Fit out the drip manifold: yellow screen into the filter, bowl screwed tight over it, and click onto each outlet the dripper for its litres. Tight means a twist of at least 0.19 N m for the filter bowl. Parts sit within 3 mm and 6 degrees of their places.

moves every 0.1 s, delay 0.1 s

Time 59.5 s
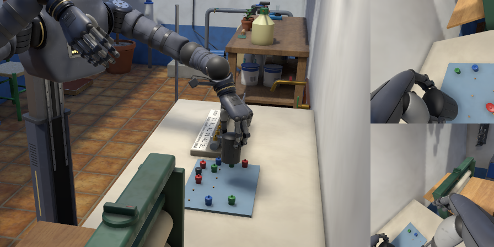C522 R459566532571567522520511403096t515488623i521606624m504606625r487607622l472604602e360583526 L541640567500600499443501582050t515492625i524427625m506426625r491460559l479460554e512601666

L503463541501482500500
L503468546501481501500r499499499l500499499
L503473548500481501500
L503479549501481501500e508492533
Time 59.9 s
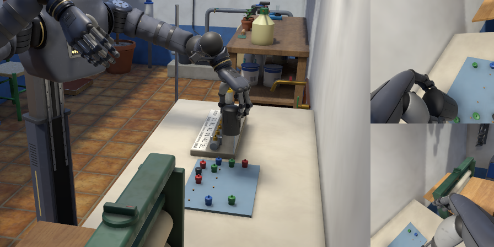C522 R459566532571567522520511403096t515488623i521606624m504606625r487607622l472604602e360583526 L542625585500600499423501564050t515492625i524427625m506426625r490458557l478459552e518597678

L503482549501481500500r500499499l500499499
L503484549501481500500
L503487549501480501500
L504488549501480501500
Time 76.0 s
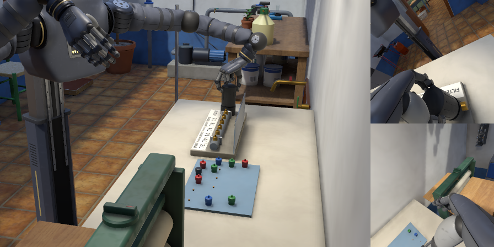C522 R459566532571567522520511403096t515488623i521606624m504606625r487607622l472604602e360583526 L551644703499600499599501510051t516489624i523423625m505424625r490457556l478458551e511583740

L499500501501498499500t500501500i500499500m500499500
L499500501501497499500t500502500i500498500m500498500
L500500501500495500500t500502500i500497500m500497500
L500500501500486500500t501503500i500496500m500496500
L500500500500474500500t500505500i500492500m500491500r500502503l501502502
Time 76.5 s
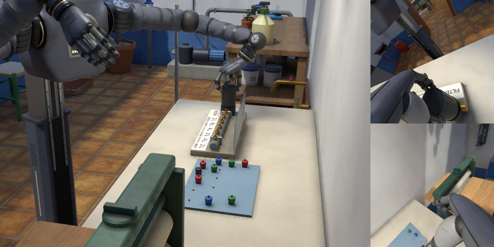C522 R459566532571567522520511403096t515488623i521606624m504606625r487607622l472604602e360583526 L550644703500600500599500514056t515493624i523421625m505422625r490457556l478458551e510583740

L500500499500463500500t500502500r500501503l501503503
L500500499500455500500t499499500m501495500r500502506l500502505
L501499500500450499500r500501504l500501504
L501499500500449499500
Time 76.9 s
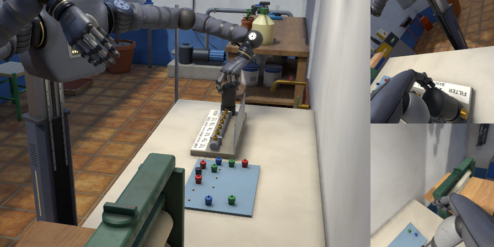C522 R459566532571567522520511403096t515488623i521606624m504606625r487607622l472604602e360583526 L550644702500600500580500560067t516496624i523414625m506414625r490458559l479461554e505581748

L501499499500450500500t500499500r500500502l501500502
L501500499499450500500t500499500r500500502
L501500500499449499500r500500502l500500502e469477525
L501500501500449499500r500500502l500500502
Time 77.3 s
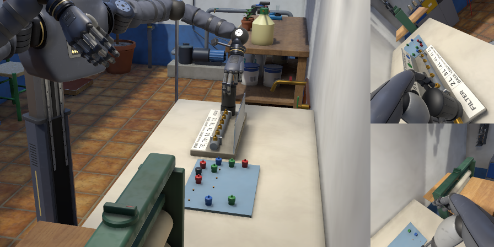C522 R459566532571567522520511403096t515488623i521606624m504606625r487607622l472604602e360583526 L551644702499600501519500598065t515494624i523413625m506413625r490459563l479461557e494571760

L500499500500455499500
L500500500500463499500
L501500500500467499500r500501501e492479502
L501500500499471500500e497476498
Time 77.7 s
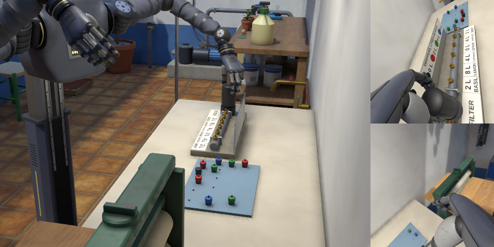C522 R459566532571567522520511403096t515488623i521606624m504606625r487607622l472604602e360583526 L551644702500600501455499589065t515494624i523413625m506413625r490459565l479461559e484563766

L500500499499475500500
L499500499500478500500
L500499500500479500500
L500499500499478500500
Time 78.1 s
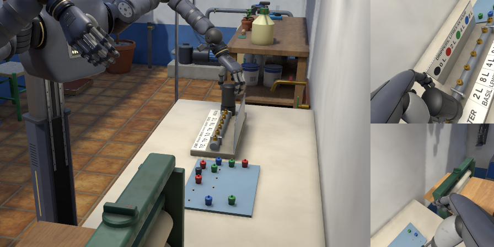C522 R459566532571567522520511403096t515488623i521606624m504606625r487607622l472604602e360583526 L551644702500600501425499566065t515493624i523413625m506413625r490460566l479461559e484555765

L500500501500473500500
L501500501500469500500
L502499501500467499500
L501500501500461499500
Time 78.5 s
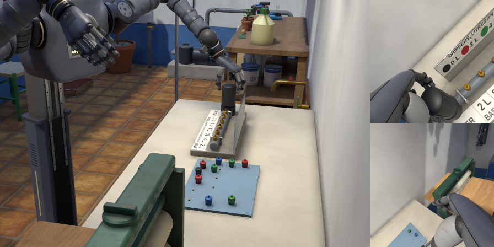C522 R459566532571567522520511403096t515488623i521606624m504606625r487607622l472604602e360583526 L551644703499600500404499528065t515493624i523413625m506413625r490460566l479461559e484558765

L501500500500454500500
L501500500500450500500
L500500501500450500500
L499501501500455500500
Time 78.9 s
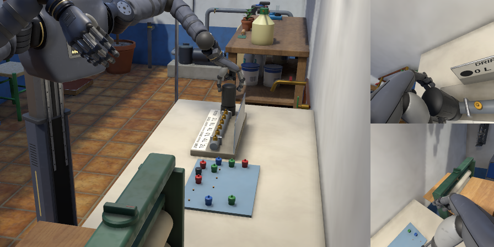C522 R459566532571567522520511403096t515488623i521606624m504606625r487607622l472604602e360583526 L552644703500600500404500472065t515493624i523413625m506413625r490460566l479461559e490567762

L499501500501463501500
L499500500501478501500
hold
hold
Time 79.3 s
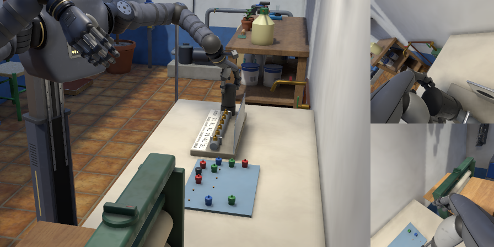C522 R459566532571567522520511403096t515488623i521606624m504606625r487607622l472604602e360583526 L552644703501600500431500428065t515493624i523413625m506413625r490460566l479461559e499578755

hold
hold
L500501500
hold
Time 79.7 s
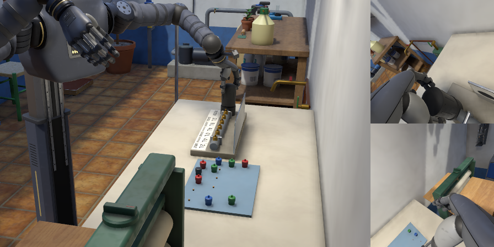C522 R459566532571567522520511403096t515488623i521606624m504606625r487607622l472604602e360583526 L552644703500600500432500427065t515493624i523413625m506413625r490460566l479461559e499578755

L499501500
L499501500500499500500
hold
hold
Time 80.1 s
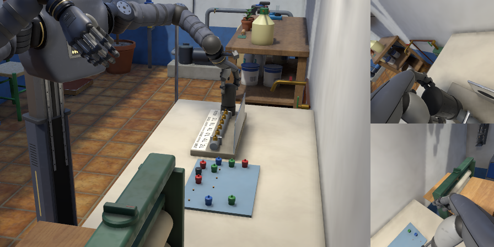C522 R459566532571567522520511403096t515488623i521606624m504606625r487607622l472604602e360583526 L551644703500600500432500427065t515493624i523413625m506413625r490460566l479461559e499578755

Lt500495500i500505500m500505500
hold
Lt500495500i500505500m500505500
Lt500496500i500505500m500505500
Lt500501500i500505500m500505500
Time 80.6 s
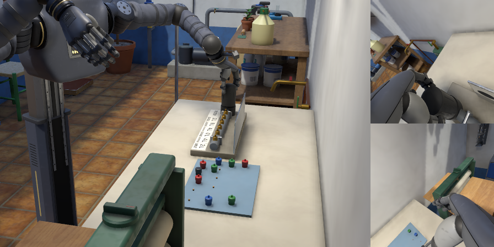C522 R459566532571567522520511403096t515488623i521606624m504606625r487607622l472604602e360583526 L551644703500600500432500426056t515490624i523418625m506418625r490460566l479461559e499578755

Li500501500m500505500
Lt500493500i500502500m500503500
Lt501483498i500506499m500505498r500500497l500499498
Lt501475496i499510498m500509497l501500497
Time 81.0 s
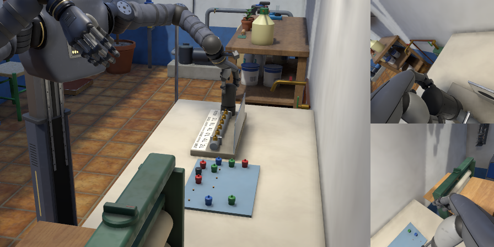C522 R459566532571567522520511403096t515488623i521606624m504606625r487607622l472604602e360583526 L551644703500600500432500426053t515489625i524421626m506421626r490460566l479461559e499578755

Lt501478496r500500497l501499497
L500499500500506500500t501477496i499512498m500512497r500500497l501499498
L501499500500519500500r500500497l500500498
L501499500500533500500i499512499r500500497l500500498
